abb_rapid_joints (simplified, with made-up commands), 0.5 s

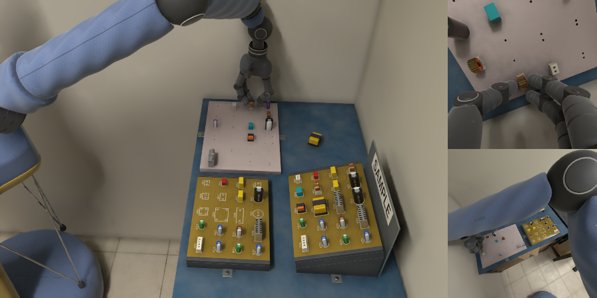R joints -44 138 26 94 -59 32 28, 791 -496 31, -3 3 -100, -24 97 3, 14, tips 0 -19 177, 15 18 178, -15 17 178. Torso joints 547. Base. Camera -195 -1270 928, 55 50 -67, 68 -73 0
MoveAbsJ [-44.3,138.4,26.1,93.6,-58.6,32.4,27.9], v10, fine, tool0;
g_MoveTo 14.2;
Set_thumb [0.0,-19.4,177.0];
Set_index [15.2,17.5,178.2];
Set_middle [-15.2,17.0,178.2];
Set_torso [547.4];
Set_base [0.0,0.0,0.0];

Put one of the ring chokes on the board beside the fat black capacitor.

MoveAbsJ [-44.4,138.3,26.1,93.8,-58.4,32.1,28.1], v10, fine, tool0;
g_MoveTo 4.0;
Set_thumb [0.0,-13.4,176.9];
Set_index [15.2,12.6,178.2];
Set_middle [-15.2,12.0,178.2];
